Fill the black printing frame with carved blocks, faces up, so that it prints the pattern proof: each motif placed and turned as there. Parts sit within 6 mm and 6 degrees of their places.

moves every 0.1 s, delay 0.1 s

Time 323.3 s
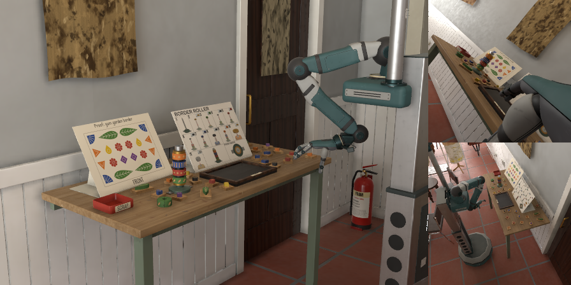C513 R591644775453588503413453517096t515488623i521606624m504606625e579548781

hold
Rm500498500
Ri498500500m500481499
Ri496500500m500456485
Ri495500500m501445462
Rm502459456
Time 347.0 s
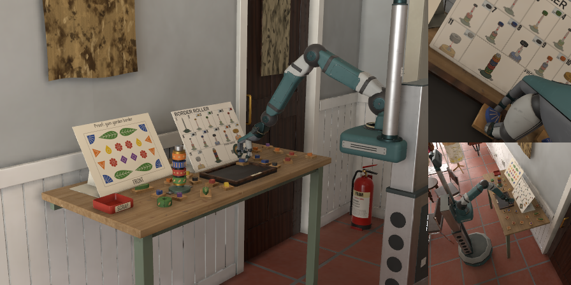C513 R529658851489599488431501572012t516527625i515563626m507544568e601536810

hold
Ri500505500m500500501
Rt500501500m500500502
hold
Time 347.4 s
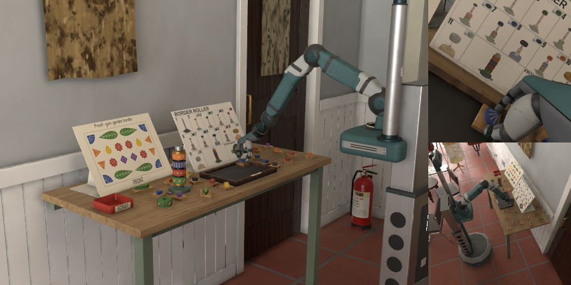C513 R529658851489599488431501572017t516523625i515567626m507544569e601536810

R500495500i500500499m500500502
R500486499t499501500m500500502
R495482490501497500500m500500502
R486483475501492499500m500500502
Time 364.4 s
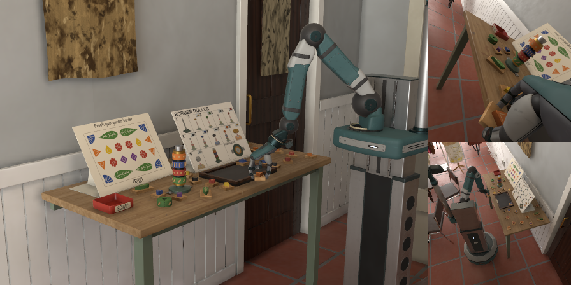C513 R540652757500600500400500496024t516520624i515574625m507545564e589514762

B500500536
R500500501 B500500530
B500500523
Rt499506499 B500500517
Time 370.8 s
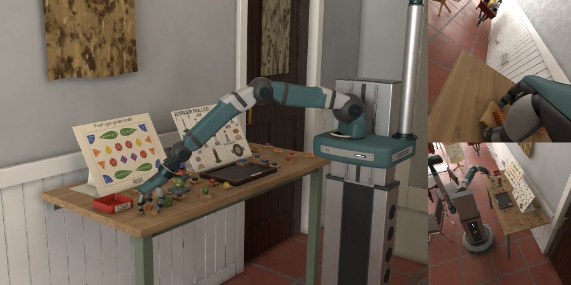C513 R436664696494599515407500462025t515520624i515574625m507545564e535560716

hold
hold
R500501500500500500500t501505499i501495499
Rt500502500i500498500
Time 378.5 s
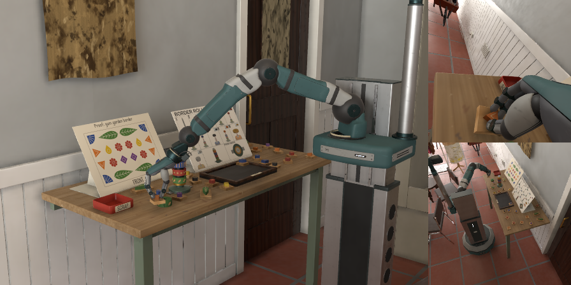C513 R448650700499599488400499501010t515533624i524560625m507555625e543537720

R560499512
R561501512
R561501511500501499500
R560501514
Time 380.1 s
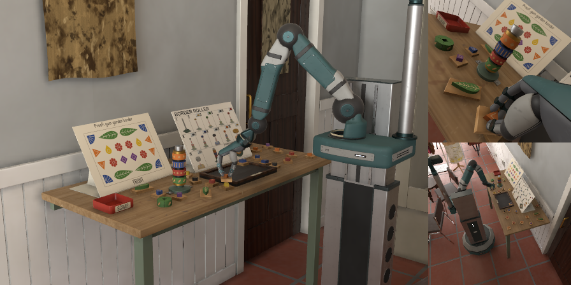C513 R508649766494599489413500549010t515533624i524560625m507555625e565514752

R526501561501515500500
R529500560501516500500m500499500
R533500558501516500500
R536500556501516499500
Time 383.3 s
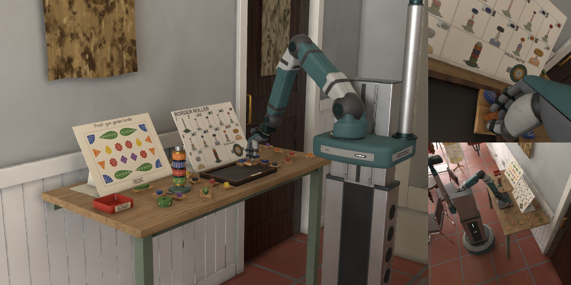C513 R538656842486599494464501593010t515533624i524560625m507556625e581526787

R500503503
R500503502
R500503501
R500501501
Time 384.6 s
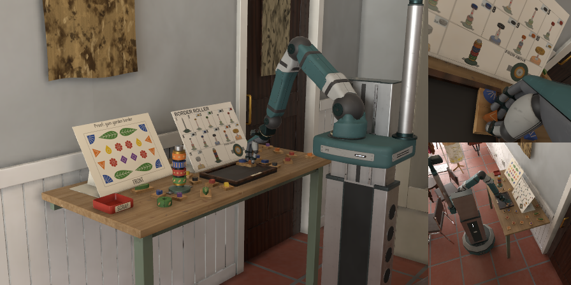C513 R538658844486599494464500593019t515528624i524564625m507560625e580527788

R500500500i500499500m500505500
Rt500501500i500499500
R500496500
R500492500
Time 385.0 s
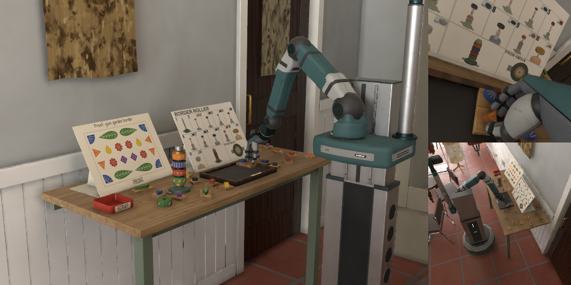C513 R538657844486599494464500593020t515529624i524564625m507564625e580527788

R500487500
R500485500
R500487500
R500490499
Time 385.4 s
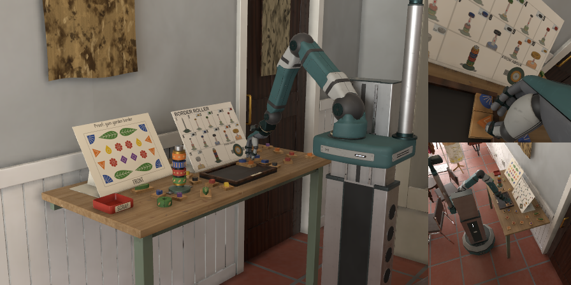C513 R538652844486599494464500593020t515529624i524564625m507565625e582524786

R500494500
hold
hold
hold
Rt500499500i500503500m500499500
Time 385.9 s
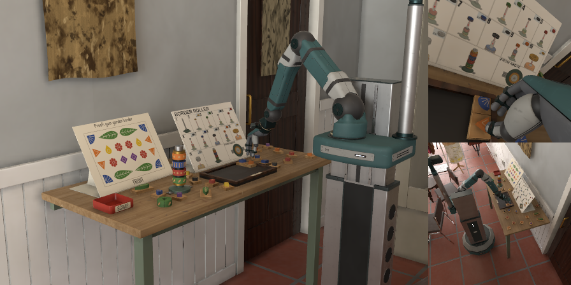C513 R538650844486599494464500593020t515529624i524564625m507565625e583522785

Rt500490502i499513503m499492494
Rt500476502i497527502m498481477
Rt500467500i494532499m499481461
Rt500469497i494528496m499489459
Rt500480496m501497477
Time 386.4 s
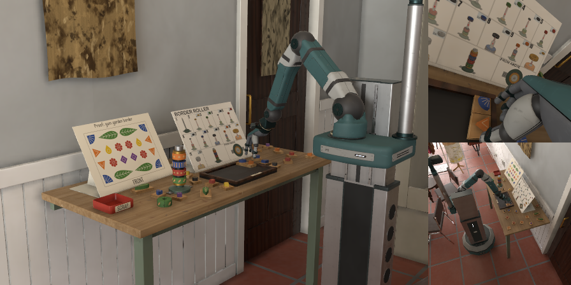C513 R538650844486599494464500593052t515502626i520594627m505544593e583522785

Ri496507498m501499490
Rm501500495
hold
R498499496499499499500t500516501i499489501
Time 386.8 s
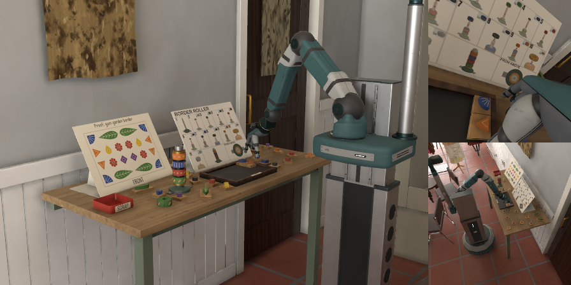C513 R538650844486599494464500593071t515488623i516605624m506543576e583522785

R494497488496499498500t500517501i500487501
R488494477492498497500t500515501i500487501
R483491466489497495500t500513500i500488500
R480489457486497493500t500514500i500488500
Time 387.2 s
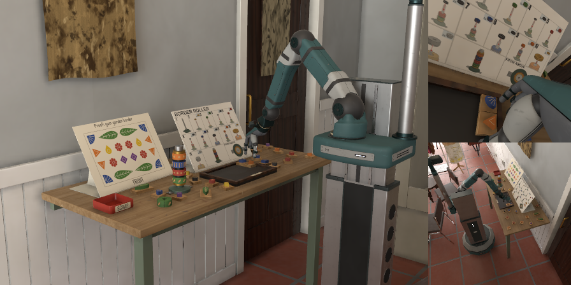C513 R534648836489598485462510592047t515505624i515590626m506543574e581519780

R479487450484497491500t500513500i500489500
R480487446483497489500t500511500i500489500
R482486443483496488500t500501500i500498500
R485487445485496487500t500502499i500496499m500500498
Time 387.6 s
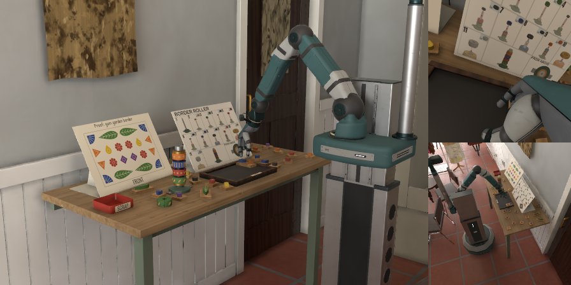C513 R527644817501594465461532586027t515519624i515577626m506543574e578515773

R489488448487497487500t500502500i500496500m500501500
R493490456489498488500t500501500i500496500
R496492469492499490500t500502500i500496500m500500499
R498495482495499494500i500498500m500500501
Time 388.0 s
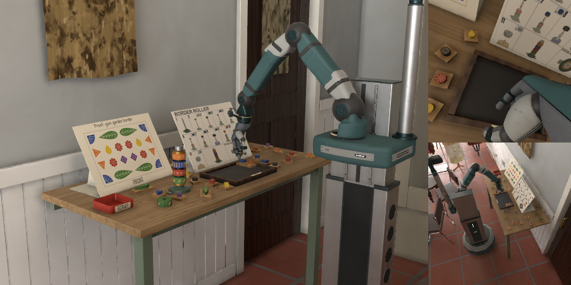C513 R523638793521582447466557575022t515521624i515573625m506544574e573513764

R499499492t500504499i500496499m500500499
R500500498t500501500i500498500m500500501
Rt500503500i500497500m500500499
Rt500499501i500502501m500500501
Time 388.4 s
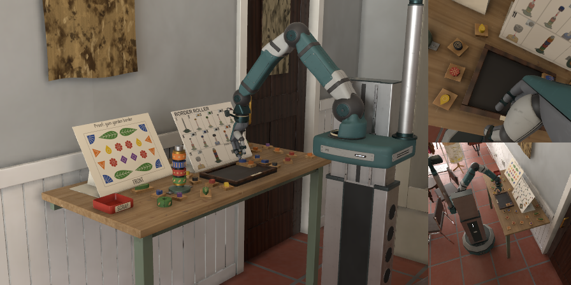C513 R523637790524580445467560573018t515523624i515569625m506543573e572513763

B504500500
B514500500
Rm500500501 B527500500
B540500500
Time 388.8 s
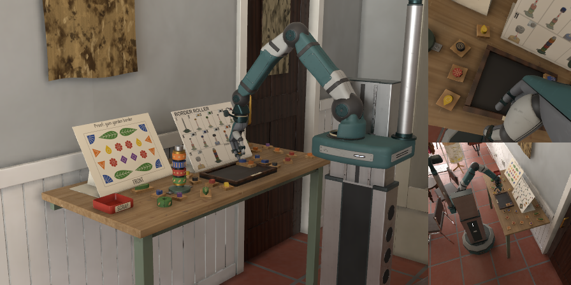C513 R519637786524580445467560573020t515522625i516572626m506543574e568513759

B551500500
B557500500
B559500500
B557500500
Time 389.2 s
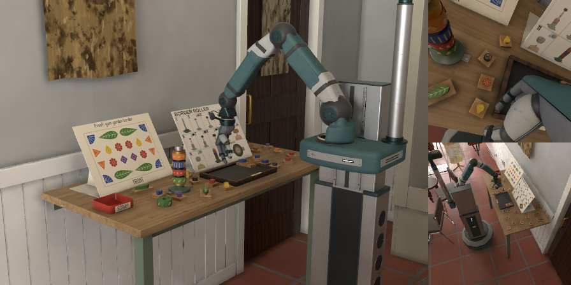C513 R503637767524580445467560573020t515522625i516572626m506543574e553513741

B551500500
B542500500
B530500500
B515500500
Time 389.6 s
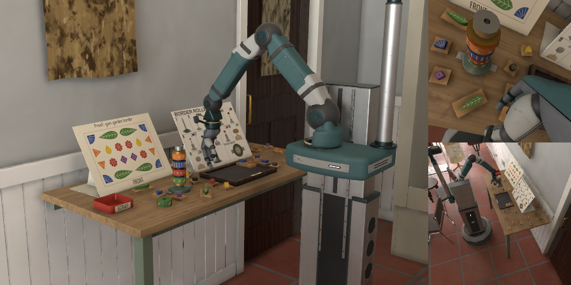C513 R490637753525580445467560573020t515522625i516572626m506543574e540513727

hold
hold
hold
hold
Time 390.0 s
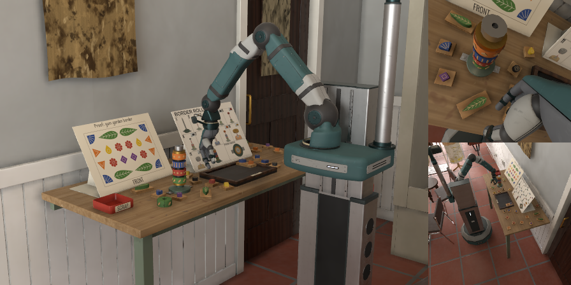C513 R490637753524580445467560573020t515522625i516572626m506543574e539513726

R498502495502497503500
R496505491504493506500
R493509484507489510500
R490513477510486514500
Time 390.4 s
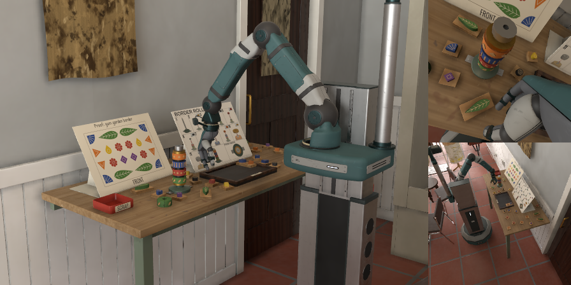C513 R488639749522585453455552573020t515522625i516572626m506543574e540512723

R489515473512483517500
R488517471514481518500
R483518471514481519500
R475518473514481519500
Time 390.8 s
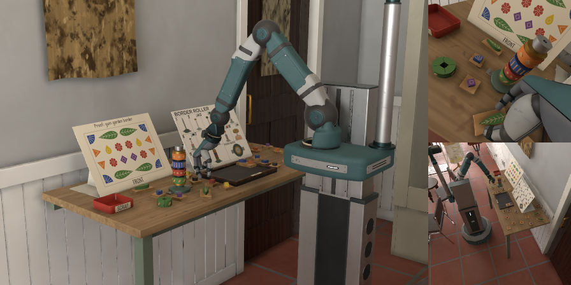C513 R483646740511596473429527566020t515522625i516572626m506543574e538511719

R462515483512484516500
R451511494508489512500
R445506505504494507500
R445502512502497503500
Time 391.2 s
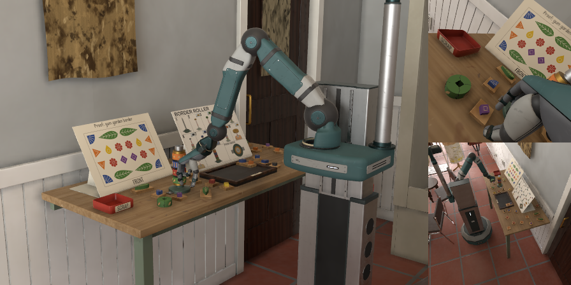C513 R461652737495599489414501551020t515522625i516572626m506543574e526520717

R450500514
R456500514
R467500511
R478500507
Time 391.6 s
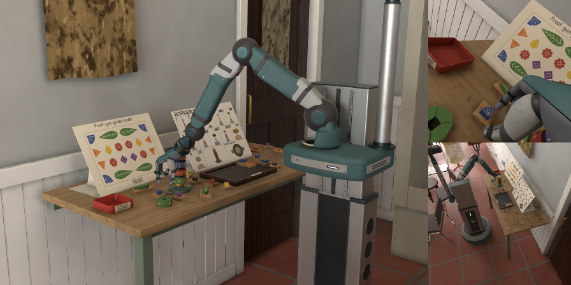C513 R444652742494599490413500550020t515522625i516572626m506543574e521527718

R489499504
hold
hold
R500500500
R500501500
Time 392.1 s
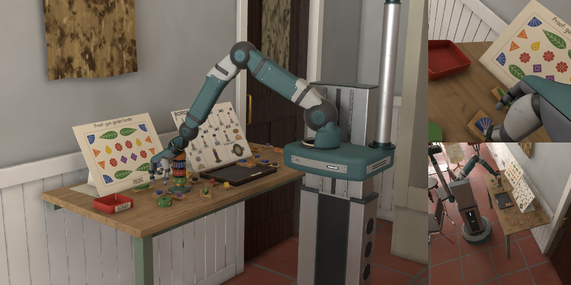C513 R440652743494599490413500550020t515522625i516572626m506543574e519529719

R500506500499502501500
R501512500497504501500
R501514500497504501500
R500513501
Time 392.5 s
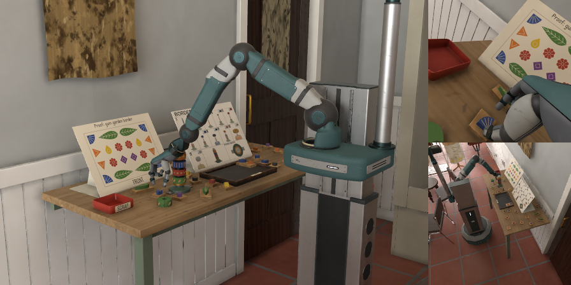C513 R440655743492599487415500553020t515522625i516572626m506543574e517532720

R500511501500501501500
R500510500
R500507500
R500506500
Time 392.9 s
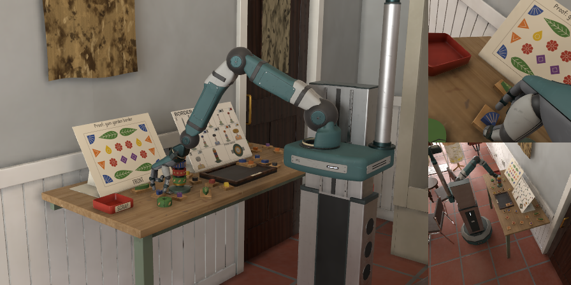C513 R440660743491599487416500554020t515522625i516572626m506543574e516535720

hold
hold
hold
Rt500506500i500493500
hold
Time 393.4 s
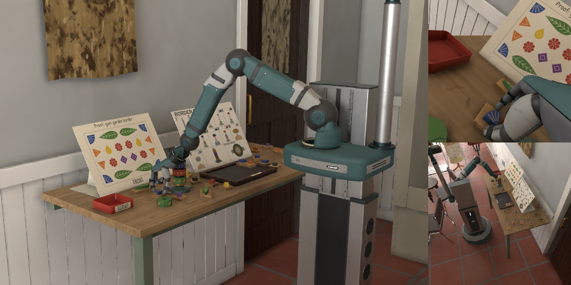C513 R440661743491599487416500554020t515522625i516572626m506543574e515536721

Rt500506500i500493500
Rt500505500i500493500
Rt500505500i500493500
Rt500503499i500495498
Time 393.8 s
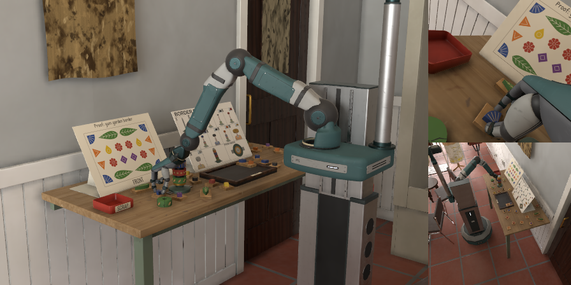C513 R440661743491599487416500554010t515528625i515564627m506543574e515536721

R500499500t500504498i501495497m500500497
R500492500i501495498
R500481500i500496499m500500497
R501468500m500500497
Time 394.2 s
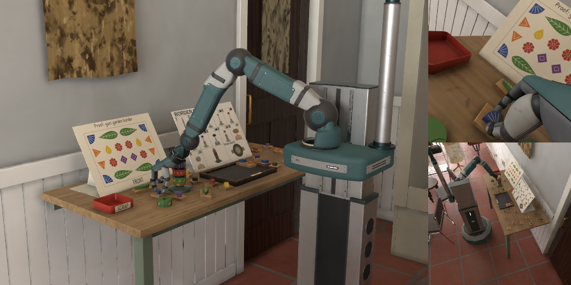C513 R440660744491599487416500554010t515528624i516563625m506544572e516535720

R501456499
R503449499
R507445497
R520450493
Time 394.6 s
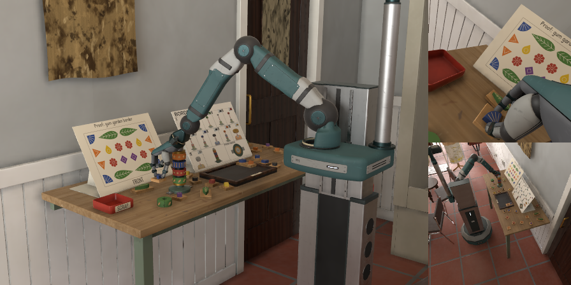C513 R441639743491599487416499554010t515528624i515563626m506544570e527519716

R533460489
R545475485
R552489484500501499500
R555497489499502499500
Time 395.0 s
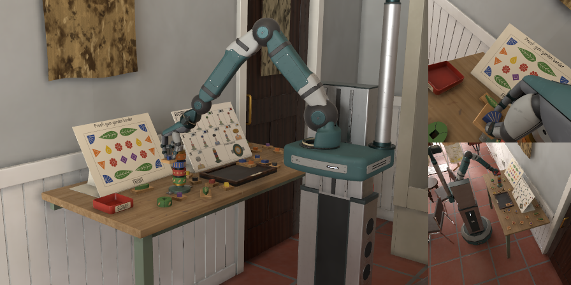C513 R454625739490599487416499555010t515528624i515563626m506544569e540508711

R553503496500504499500
R537521507500505499500
R519538516500505499500
R506547513500503499500
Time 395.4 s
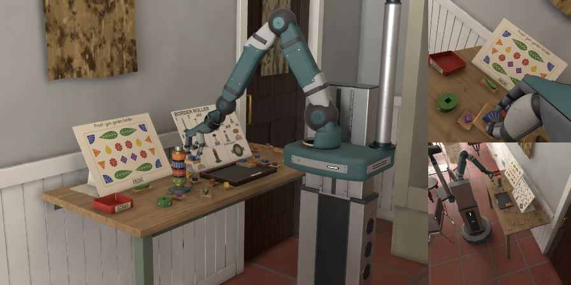C513 R475627737490599488419499559010t515528624i515563626m506544569e549502710

R502546506
R502536501
R501524500
R500512501
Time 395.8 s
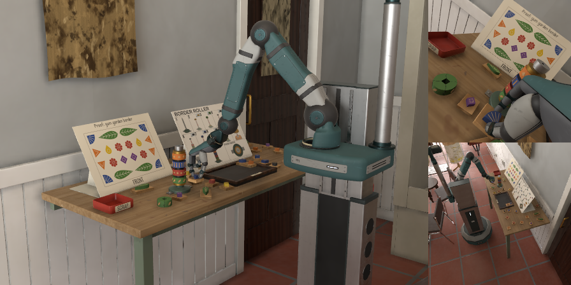C513 R476646740490599488421500561010t515528624i515563626m506544569e536513718

hold
R501500500
hold
hold
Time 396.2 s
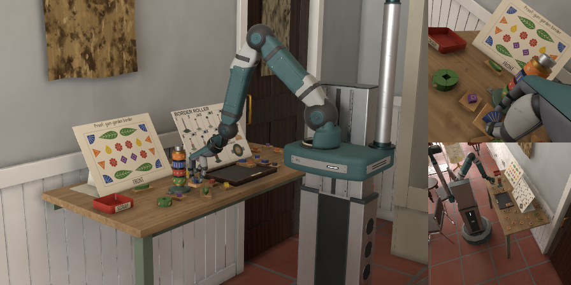C513 R476649740490599488421500561010t515528624i515563626m506544569e533515719

B496500500
B488500500
B479500500
B470500500
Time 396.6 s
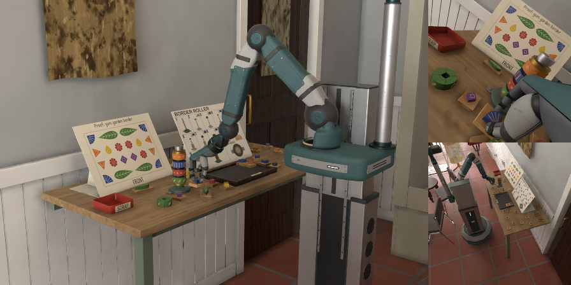C513 R479649743490599488421500561010t515528624i515563626m506544569e537515722

B462500500
B455500500
B449500500
B444500500
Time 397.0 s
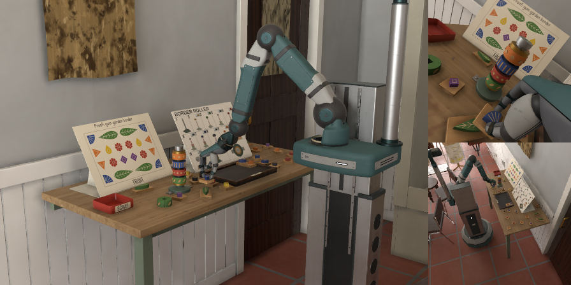C513 R488649754490599488421500561010t515528624i515563626m506544569e545515732

B439500500
B435500500
B432500500
B431500500
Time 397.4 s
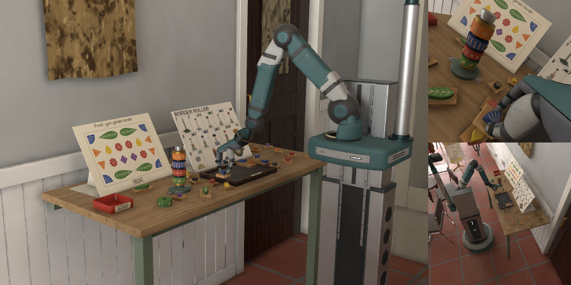C513 R509649776490599488421500561010t515528624i515563626m506544569e568515758

B431500500
B432500500
B434500500
B437500500
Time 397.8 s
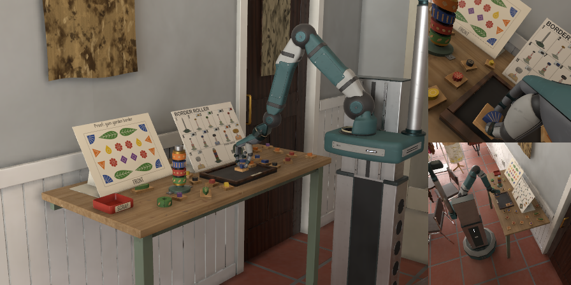C513 R529649799490599488421500561010t515528624i515563626m506544569e588515780

B441500500
B447500500
B453500500
B460500500
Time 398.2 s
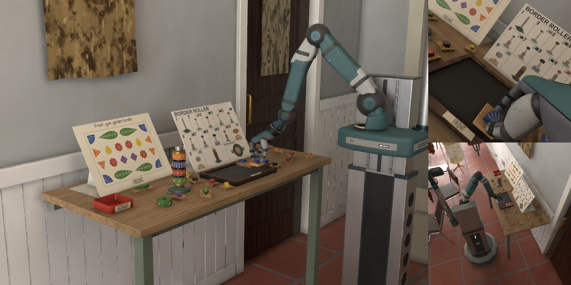C513 R546649818490599488421500561010t515528624i515563626m506544569e604515798

B467500500
B475500500
B484500500
B493500500
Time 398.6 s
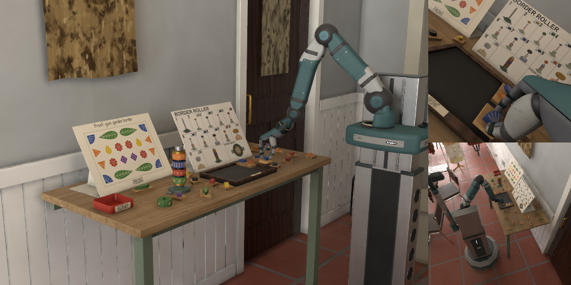C513 R554649827490599488421500561010t515528624i515563626m506544569e610515805

hold
hold
hold
hold
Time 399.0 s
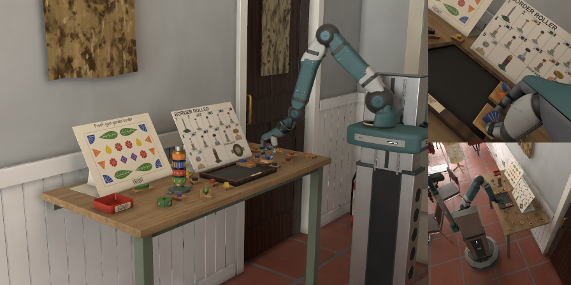C513 R555649828490599488421500561010t515528624i515563626m506544569e612515807

R496505499500500502500
R493511498501500503500
R495513499
R498513500
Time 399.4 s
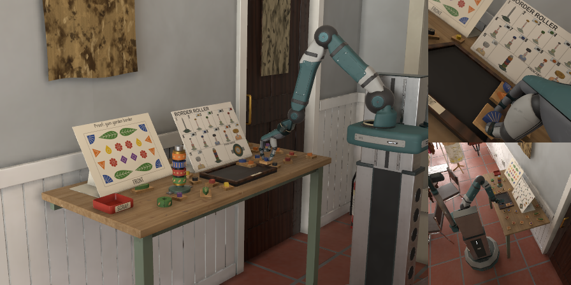C513 R553651828488599489421497561010t515528624i515563626m506544569e609517807

R500511500500500501500
R501509500
R503507500
R504505500501500500500
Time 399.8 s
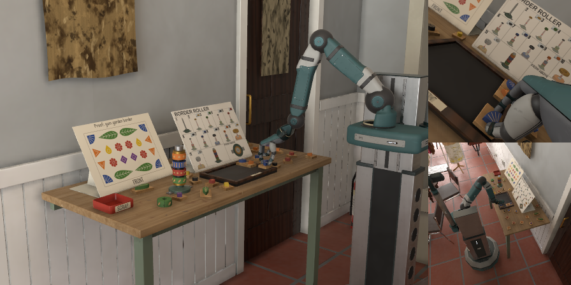C513 R553656828487599489421497561010t515528624i515563626m506544569e606521809

R503504500t499504500i501495499m500500499
R502503500
hold
hold
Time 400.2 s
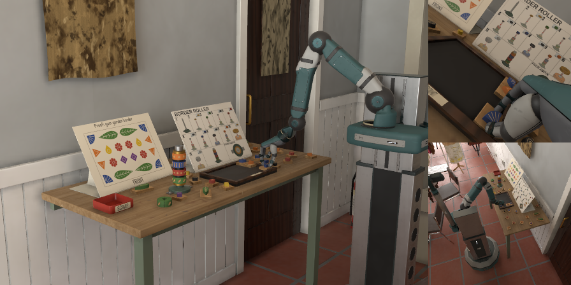C513 R554658828487599490421496561010t515528625i515563626m506544569e605522810

R501501500
hold
Rt499502499i500496499
Rt500501500i500499500
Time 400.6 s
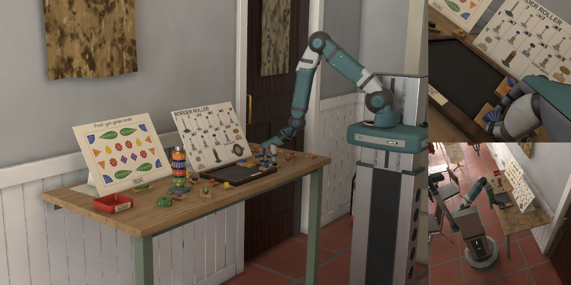C513 R554658828487599490421496561010t515529625i516563626m506544569e605522810

Rt500499500i500501500
Rt500497500i500503500
Rt500494500i500505500
Rt500496500i500505499m500500502
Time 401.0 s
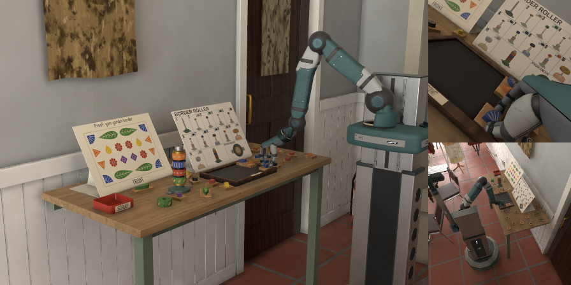C513 R554658828487599489421496561012t515528625i516566626m506544569e605522810

Rt500499500i500503499
Ri500500499m500500502
R500498500m500500502
R500492500m500500502
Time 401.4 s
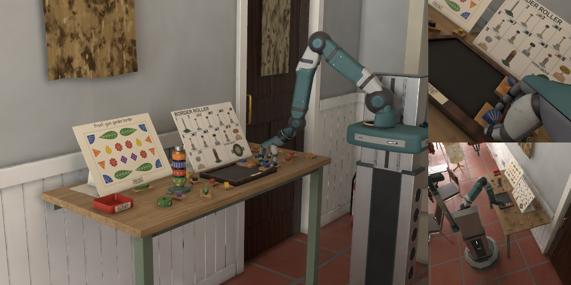C513 R554658828487599489421496561017t515525625i516570625m506544570e605523810

R500485502m500500502
R500482514500503499500m500500502
R501484528499507499500m500500502
R502489542499509499500
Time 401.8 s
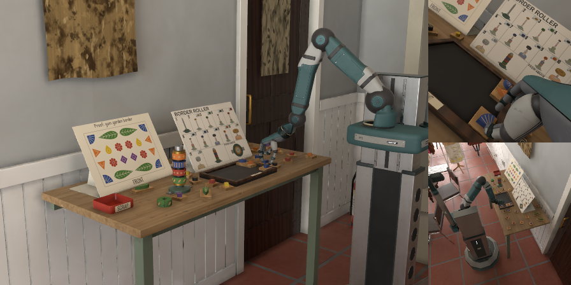C513 R554653831487599490422496562016t515525625i516569625m507543573e609518809

R504495550499510499500
R507499549499510499500
R508500543499509499500
R508500533500507499500
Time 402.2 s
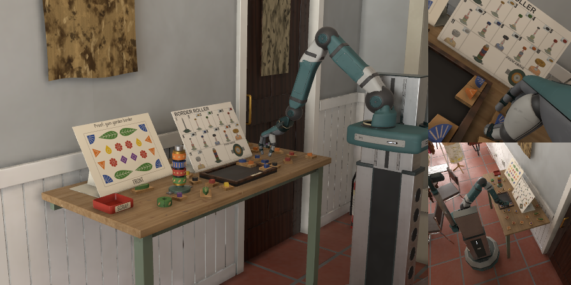C513 R556650850487599490432499573016t515525625i516569625m507543574e613518816

R506500522500505500500
R504499512
hold
hold
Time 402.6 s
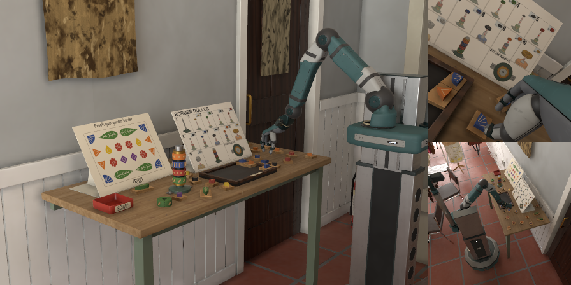C513 R558650859487599490438500578016t515525625i516569625m507543574e615519821

hold
R497507498500499500500t500497500i500502501
R493514496
R492517496500499500500
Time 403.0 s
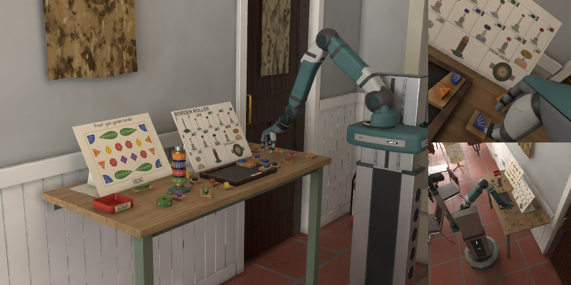C513 R557652859487599490437500578018t515524625i516570626m507543574e613522822

R494516497500499500500
R498514497
R500512498
R500509500
